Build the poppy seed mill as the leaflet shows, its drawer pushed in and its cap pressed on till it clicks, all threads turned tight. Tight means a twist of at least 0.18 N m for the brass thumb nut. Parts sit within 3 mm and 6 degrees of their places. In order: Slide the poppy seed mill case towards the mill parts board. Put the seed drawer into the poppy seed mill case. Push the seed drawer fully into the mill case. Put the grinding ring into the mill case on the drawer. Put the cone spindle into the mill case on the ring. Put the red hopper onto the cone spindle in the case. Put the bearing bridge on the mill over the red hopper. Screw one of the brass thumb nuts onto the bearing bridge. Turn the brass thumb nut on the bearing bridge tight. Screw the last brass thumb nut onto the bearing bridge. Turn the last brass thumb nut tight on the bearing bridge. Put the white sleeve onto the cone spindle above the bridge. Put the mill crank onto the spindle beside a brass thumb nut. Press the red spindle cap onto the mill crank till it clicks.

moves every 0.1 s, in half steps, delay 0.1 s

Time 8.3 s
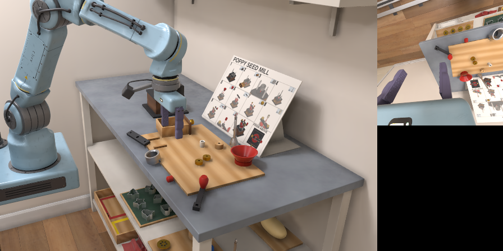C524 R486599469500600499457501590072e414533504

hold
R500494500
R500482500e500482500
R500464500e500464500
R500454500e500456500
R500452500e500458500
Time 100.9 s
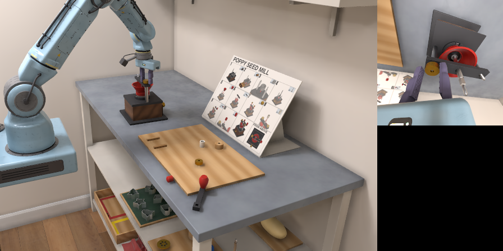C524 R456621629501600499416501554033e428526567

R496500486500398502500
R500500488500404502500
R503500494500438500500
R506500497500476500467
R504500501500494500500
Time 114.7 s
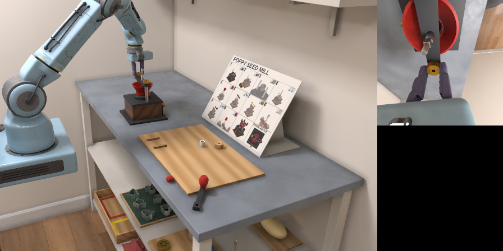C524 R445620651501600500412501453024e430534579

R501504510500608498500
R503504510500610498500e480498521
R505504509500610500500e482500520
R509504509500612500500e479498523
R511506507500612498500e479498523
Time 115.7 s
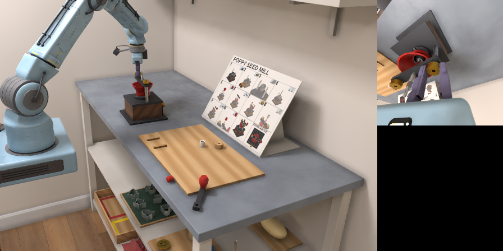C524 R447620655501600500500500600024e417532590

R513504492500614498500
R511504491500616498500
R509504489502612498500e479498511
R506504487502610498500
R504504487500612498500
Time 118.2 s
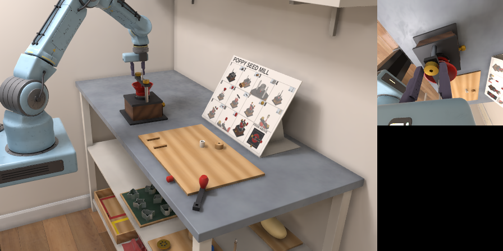C524 R451620654501600500590499543033e409531595

R489500511500392500500
R487500510500392500500
R489500505498392500500
R486500502498392500500
R486500500500394502500
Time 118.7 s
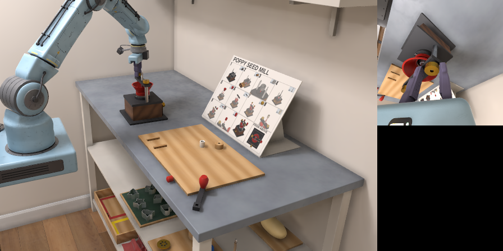C524 R448620656502600500509500600033e416532591

R485500496500392502500
R487500494500392500500
R489500491500392500500
R491500489498392500500
R492500487498392500500e527504476
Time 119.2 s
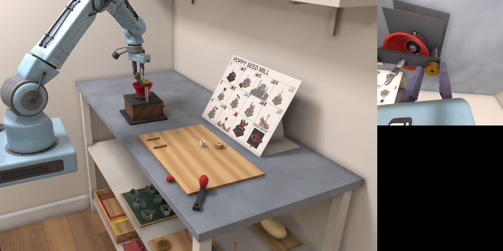C524 R444620654501600500420501560033e421532586

R494500487500390500500
R500500486500392502500
R502500486500394502500
R504500487500392500500
R506500487500394500500
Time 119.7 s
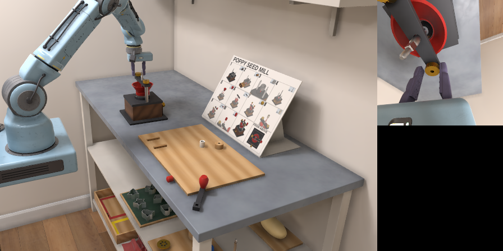C524 R444620651501600500407501462033e429533580

R507500489500396500500
R511500491500398502500e536520479
R511500495500404502500e536524481
R514500496500408500500e527520487
R510500499500420500500e519514494
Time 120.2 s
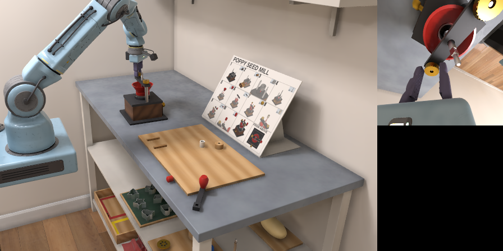C524 R447620648501600499478499402033e436537575

R504500503500454500500e510510501
R503502506500486500467
hold
hold
R500500500
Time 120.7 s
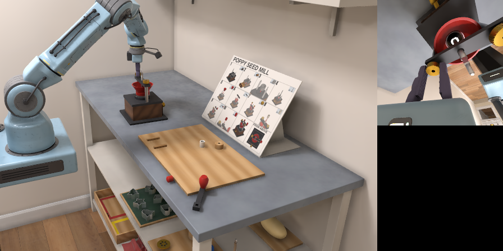C524 R448620649501600499507499400025e439540574

hold
hold
hold
hold
R496500501500536500500
R492500501500574500500
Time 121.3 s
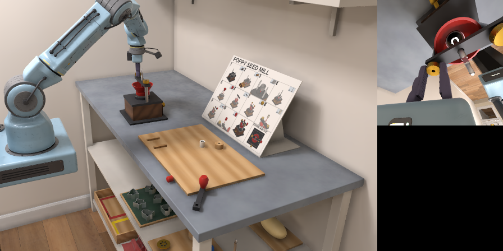C524 R448620649501600499503499400024e439540575

R490500501500594500500e456470522
R490500503500600500500e445466529
R493500505500602498500
R495500507500604498500
R497500508500606498500
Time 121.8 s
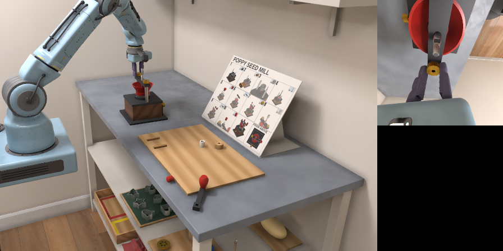C524 R445620650500600500423500437024e429533579

R497500510500608498500
R501500510500610498500
R503502510500612498500
R505502509500610498500
R507502509500610498500
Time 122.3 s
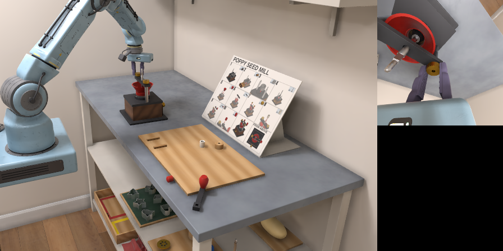C524 R444620653501600500406501534024e421531585

R509502507500610498500
R511502505500608498500
R512502502500610500500
R512502500500608500500e484502516
R514502498500608498500e484502516
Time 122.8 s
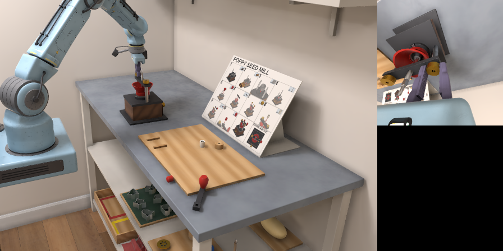C524 R447620655501600500481500598024e414531591

R514502496500610498500
R511502495500610498500
R511500493500610498500
R509500491500610498500
R509500489500610498500
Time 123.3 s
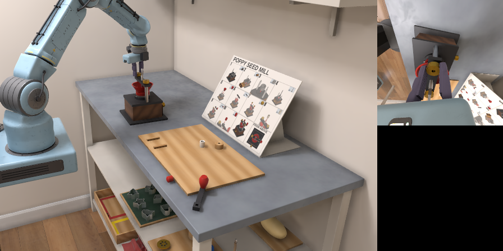C524 R449620654501600499576499565024e408531595

R506500487502608498500
R504500487502606498500
R500500488500600498500
R501500490500590498500
R501500494500558498500
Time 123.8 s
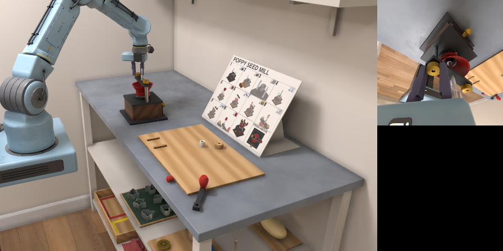C524 R450620652501600499596499472024e401532600

hold
R502500498500504498500
hold
R502500500500498498510
R502500500500498498509
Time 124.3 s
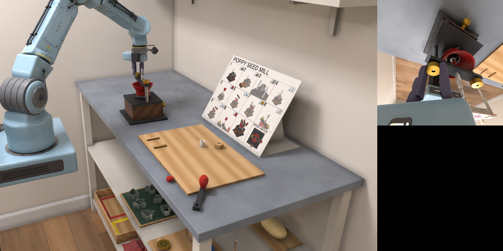C524 R450620651501600499589499455024e398532601

hold
hold
hold
R502500500500494500500
R506500499500488500500
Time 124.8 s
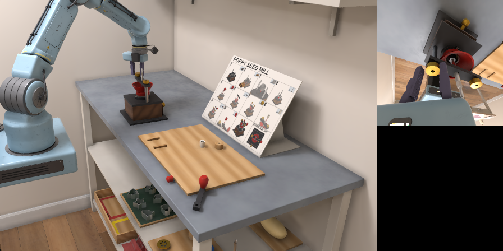C524 R450620651501600499590498456033e398532601

R506500501500462500500e521498489
R505502507498432500500
R503500512498410500500
R498500514500400502500
R496500513500396502500
